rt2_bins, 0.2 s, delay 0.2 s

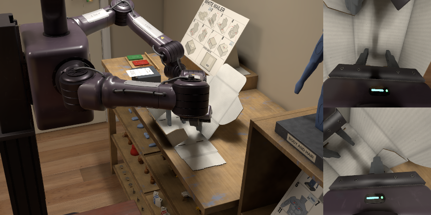R 531 -57 36, 36 33 -87, 79 -61 10, 0. L 482 43 16, 0 -14 -99, -100 1 0, 50. Base. Camera -90 -1219 829, 33 82 -48, 93 -37 1

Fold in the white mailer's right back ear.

0 123 102 137 130 130 126 220 126 122 137 128 128 128 139 128 128 128
